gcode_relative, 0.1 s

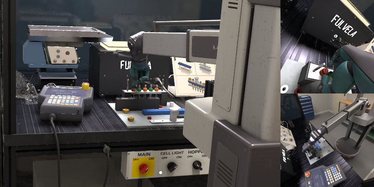R 899 115 83, -1 0 -100, 94 -35 0, 9, tips 18 28 104, 18 67 105, 6 36 87, -8 31 78, -18 32 70. Base. Camera -886 638 509, 93 -29 -23, -28 -96 6

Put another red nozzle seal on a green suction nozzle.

G91 G1 X-0.1 Y-0.1 Z10.6 A0.0 B0.0 C0.0 S8.4
